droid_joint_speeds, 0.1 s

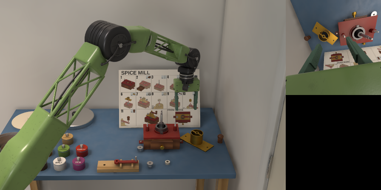R joints 9 44 74 -7 67 -49, 968 -169 192, -10 -9 -99, -69 73 0, 74. Torso joints 565. Base. Camera -285 -900 1002, 70 55 -46, 61 -79 -1

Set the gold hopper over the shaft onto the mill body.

[0.17, 0.20, -0.03, 0.33, -0.38, -0.31, 0.28, 0.000, 0.000, 0.000, 0.00]
